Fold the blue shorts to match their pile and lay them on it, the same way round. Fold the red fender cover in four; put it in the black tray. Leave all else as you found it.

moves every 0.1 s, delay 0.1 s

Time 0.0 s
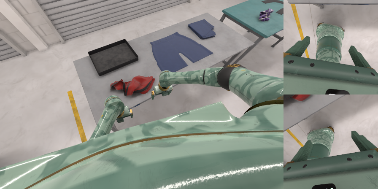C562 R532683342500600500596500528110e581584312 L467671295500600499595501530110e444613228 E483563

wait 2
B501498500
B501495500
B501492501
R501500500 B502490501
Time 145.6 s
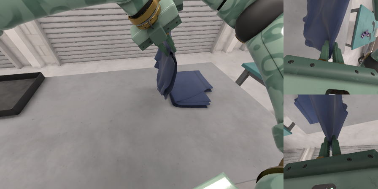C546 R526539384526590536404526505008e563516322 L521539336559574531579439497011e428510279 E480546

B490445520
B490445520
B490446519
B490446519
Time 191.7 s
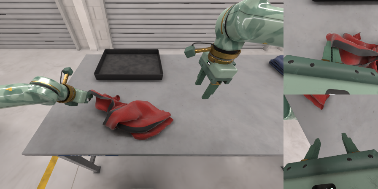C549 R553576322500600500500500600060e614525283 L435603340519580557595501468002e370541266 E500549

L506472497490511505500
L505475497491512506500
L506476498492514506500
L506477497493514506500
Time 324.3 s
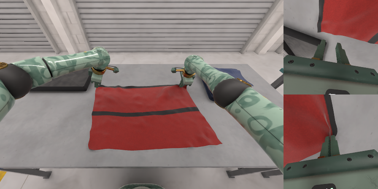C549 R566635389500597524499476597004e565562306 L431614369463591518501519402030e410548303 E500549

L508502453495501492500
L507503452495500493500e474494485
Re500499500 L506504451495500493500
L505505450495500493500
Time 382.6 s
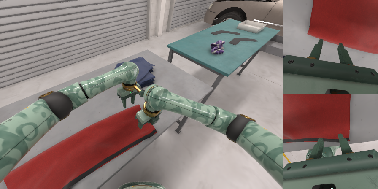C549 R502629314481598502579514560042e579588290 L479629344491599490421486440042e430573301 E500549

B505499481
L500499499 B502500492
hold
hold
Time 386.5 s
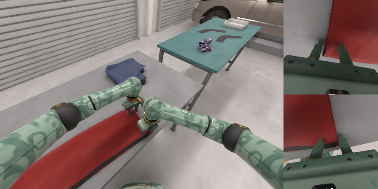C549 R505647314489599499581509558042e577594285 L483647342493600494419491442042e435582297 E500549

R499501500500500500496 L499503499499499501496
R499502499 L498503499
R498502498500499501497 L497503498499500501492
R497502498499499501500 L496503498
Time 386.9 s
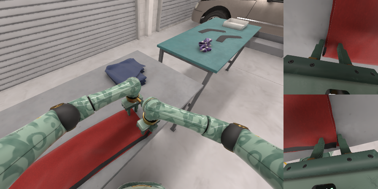C549 R504647314490599500581508558038e576594286 L483647342494600494419492441038e434582297 E500549

R496501497498500502496 L496503497498500502496
R495501496 L496503497
R496502497499500502495 L496503497498500502496
R495502496498500502500 L495503496
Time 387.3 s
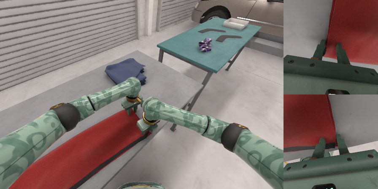C549 R504647314489599499581509558033e576594285 L482647342493600494419490442032e434582297 E500549

R495501497498500502496 L495503496498500502495
R495501496498500503500 L495503497497500502500
R495501497498500503496 L495503497497499503495
R496501497498500503500 L494503497497499503500
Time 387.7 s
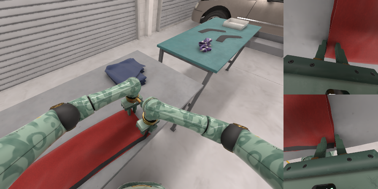C549 R503647313487599498581512558025e576594285 L482647341492599492419489442025e434582297 E500549

R496501497498500503495 L495503497497500503495
R495501497497499503500 L494503497497500503500
R496501498497499503496 L495503496497500503495
R495501497498500503500 L495503496497500503500
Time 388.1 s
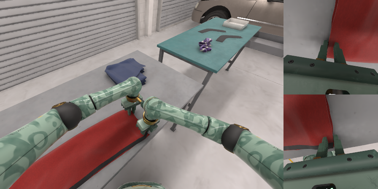C549 R503647312485599495580516558018e576594285 L481647341489599489420485442018e436581297 E500549

R496501498499500502493 L495503497498500503493
R496501498499500501493 L496503497499500502493
R499501499500500501495
R499501500
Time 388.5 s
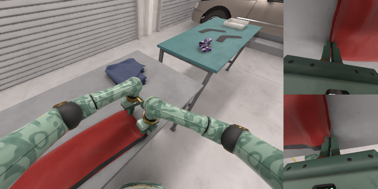C549 R502647312482598493580519557006e576595285 L480647340486598488420481443005e437581298 E500549

R500501500500500500500
L499503499
R500502500
hold
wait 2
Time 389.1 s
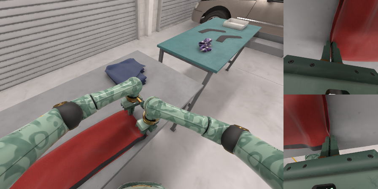C549 R501647312481598493579519558002e576595284 L480647340486598487420481443005e437581298 E500549

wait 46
R500502500501500498510 L499501499500499498507
R501500501502501496520 L499499499501499497517
R503499502503500495500 L502498501503500496500
R506498504504500496510 L505497504503500496510
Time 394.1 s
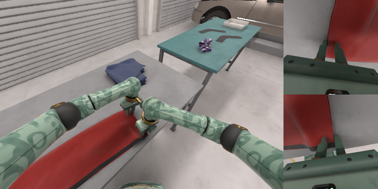C549 R502647312485599494581516557022e576595285 L480647340489599489420484442022e435581298 E500549

R505496504504500496500 L506496503504500496500
R504496503505500495510 L505496503504500496510
R504496503505500496500 L504496503504500496500
R504496503503500497500 L504496503503500496500
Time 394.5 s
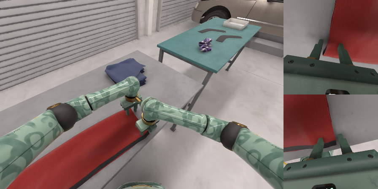C549 R504645313491600501581506558042e576593286 L482645341495600494419492441042e432582297 E500549

R503498502 L503498501502500498500
R501500500501500499500
hold
hold
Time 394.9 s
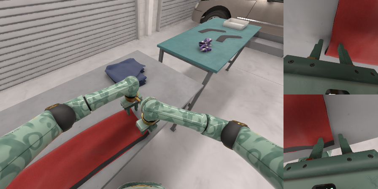C549 R505645314494600503581503558042e576592287 L483645342497600497419496441042e431582296 E500549

hold
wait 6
R497498497498500500504 L496499497500500500504
R494497495497500500500 L493498494
R494498495497500499500 L493499494
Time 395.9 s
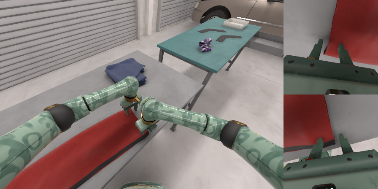C549 R504645313494600502581504558046e575592287 L482645341497600497419496441046e430582296 E500549

R496500496498499499500 L496500496
R498503498 L499503498499501501500
R499505499 L500506500
R500504499 L500504500500500500500
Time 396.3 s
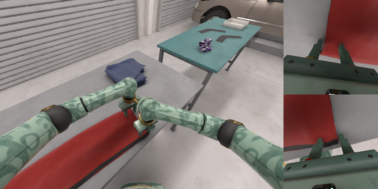C549 R502645312495600499581505559046e573592288 L480646340496600496419495442046e428583295 E500549

hold
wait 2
R500500500
R500501500 L500501500
R500502500 L500503500
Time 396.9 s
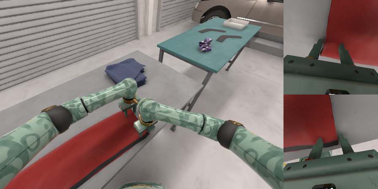C549 R502646312495600499581505559046e573593287 L480646340497600496419495442046e428583295 E500549

R500503499 L500504499
R500503499 L500503499
R499503499 L500503499
L500504499
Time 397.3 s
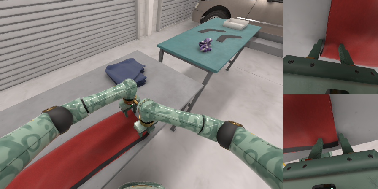C549 R502647312495600499581505559046e573593287 L480648340497600496419495442046e428584295 E500549

R500503500
R500503500
hold
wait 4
R500502499500500501496 L499504499499500500496
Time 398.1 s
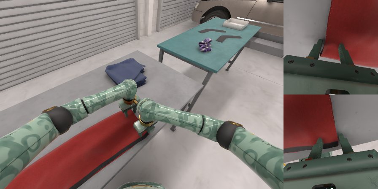C549 R502647312495600499581505559046e573593287 L480648340497600497419496442046e428584295 E500549

R499502499 L499503499
R498502498500501500496 L498503498499500501496
R497502498 L497503497
R498502498499500500496 L496503497499500500495
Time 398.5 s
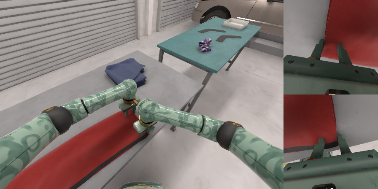C549 R502647311494600499581505558038e572593287 L480648340497600497419495442039e428584295 E500549

R498502498 L496503497
R498502498500500500496 L497503497499500500496
R498502498 L497503497
R498503498500500501496 L498503498499500501496
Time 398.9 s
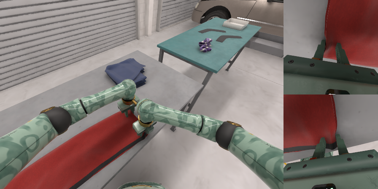C549 R501647311494600499581506558030e572594287 L479648339497600496419495442029e427584295 E500549

R498503498 L497503498
R498502498499500500496 L498503498500500500496
R498502498499500500500 L497503497
R498502498500500500496 L497503497499500501496
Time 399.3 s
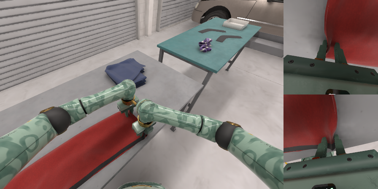C549 R500647310493600498581507558022e572594287 L478648339496600496419494442021e426584295 E500549

R498502498500500501500 L497503497
R498503498499500501496 L498503498499499500496
R498502498 L497503498499499500500
R498502498499500500493 L497503498499500501493
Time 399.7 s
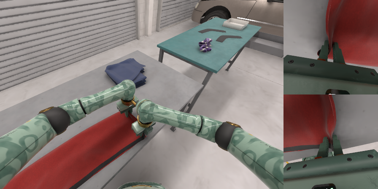C549 R499647310492600497581509558014e571594287 L477648338495600495419493442014e426584295 E500549

R499502499500500500493 L498503498499500501493
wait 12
R500502499
hold
hold
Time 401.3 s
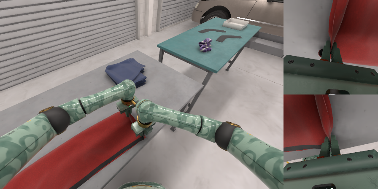C549 R499647310492600497581509558006e571594287 L477648338494600494419492442005e426584295 E500549

hold
hold
hold
R500503499
hold
R500502499
hold
hold
hold
hold
hold
R500503499
hold
R500502499
hold
hold
hold
hold
hold
hold
R500503499
hold
R500502499
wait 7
R500503499
hold
R500502499
hold
hold
hold
hold
hold
hold
R499496499500499500500 L498496498500499500500
R498489498501498499500 L497489497
R495480497 L496480497501498499500
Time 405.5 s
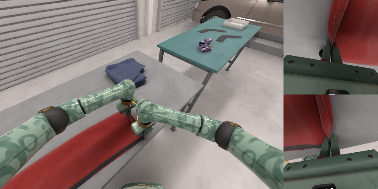C549 R499646309492600497580508559005e571594287 L477646337494600494420492441004e425583294 E500549

R493475496501498499500 L495475496501498498495
R491474495502498499500 L492473495501499498500
R490475494502499498500 L489475494501500499500
R488475494502500498500 L487475494501500499500
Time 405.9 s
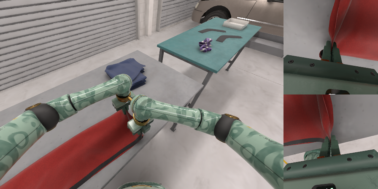C549 R495635307493600499579506561005e569589291 L474636335497600496421495439003e419580295 E500549

R487475494502500499500 L486476493501499499500
R488476493 L486476493501499499500
R488476493501500499500e486485511 L487476493501500499500
R488476494502499499500e485484511 L487475493501500498500
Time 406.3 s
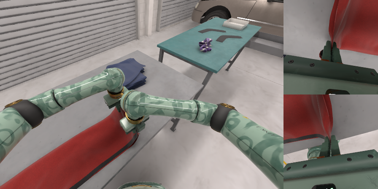C549 R490625305495600502579503561005e564582297 L468625333498600499421498439003e409574295 E500549

R488476494502499499500e486482511 L487475494
R488475494502500499500e486480510 L488476494500499499500
R488475494502500500500 L488475494501499499500
R488475494502499500500 L487475494
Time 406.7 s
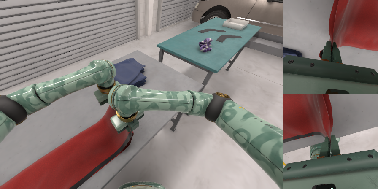C549 R485614302496600506579500562005e558574302 L463614330501600500421501438003e401568294 E500549

R488475494502499499500 L487475494501499499500
R489475494502499499500 L488475494
R489475494 L488476494501500499500
R489475495501500500500e486479505 L489475494501500499500
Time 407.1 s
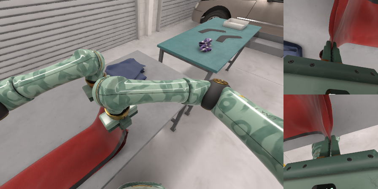C549 R480603300497600509578497563005e552563306 L457603327502600502422503438003e395561292 E500549

R489475495502500499500e485478504 L489474494501499499500
R490475494502499499500e486476503 L489474494501499499500
R490474494501499499500e487474502 L489474494
R491474494501499499500e488474501 L490475494500500499500
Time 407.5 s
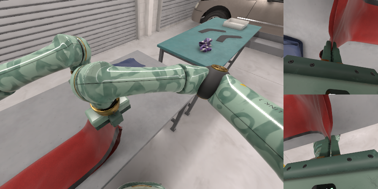C549 R475592297498599511577495563005e545553308 L452592325504600504422506437003e389554290 E500549

R491474495e486475499 L490475495501499498500
R491476496502500499500e489477499 L490476495
R492479496 L492479495
R495484496 L494484497500500499500
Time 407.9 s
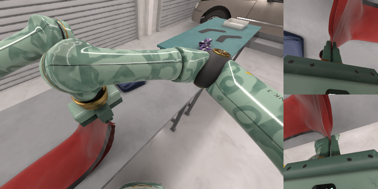C549 R471581296499599513577492563005e540542308 L448581323506600505423508436003e384547287 E500549

R497488497501499500500 L496488498
R498494499 L498493498
hold
hold
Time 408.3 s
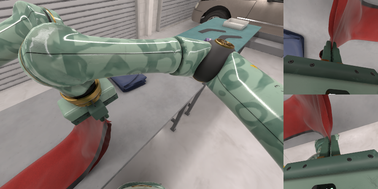C549 R469577295499599514577492564005e538536307 L446577322507600505423509437003e382543286 E500549

L501500500501500500500
hold
hold
hold
hold
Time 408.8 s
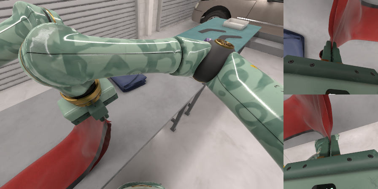C549 R469577295499599514577492564005e538536307 L446577322507600506423509437003e382543286 E500549

E506501
E526504
E558508
E590512
E611515
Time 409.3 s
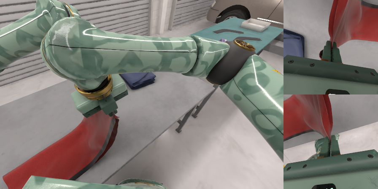C550 R479576299501599514585492552005e548536301 L460577328507600505415509448003e391543302 E508550

R500499499 E615516
E601515
E571510
hold
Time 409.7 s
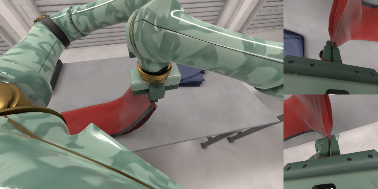C554 R511575301507599512599492508005e574535272 L507576336509600501401509492003e434542344 E535554

hold
hold
hold
hold
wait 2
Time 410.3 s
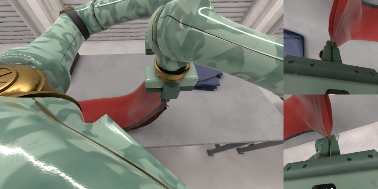C554 R517575300508599511600492499005e577535265 L517575335509600500400509501003e444541349 E540554

B499502500
B495506500
B490511500
B486516500
R498499499 B481521500
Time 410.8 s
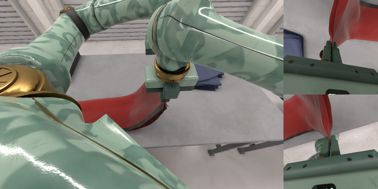C554 R517575300508599511600492499005e576535265 L517575335509600500400509501003e444541349 E540554

B478526500
B475529499
B473531499
B471533500
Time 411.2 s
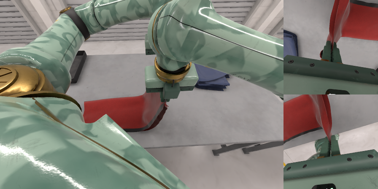C554 R517575300508599511600492499005e577535265 L517575335509600500400509501003e444541349 E540554

B471533500
B472533500
B473531500
B475529500
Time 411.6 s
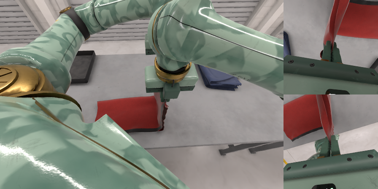C554 R517575300508599511600492499005e577535265 L517575335509600500400509501003e445541349 E540554

B478525500
B482521500
B486516500
B490511499
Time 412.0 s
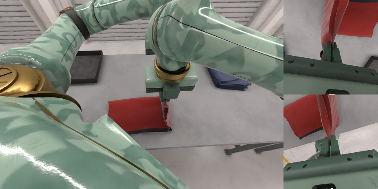C554 R517575300509599511600491499005e577535265 L517575335509600500400509501003e445541349 E540554

B495506500
hold
hold
hold
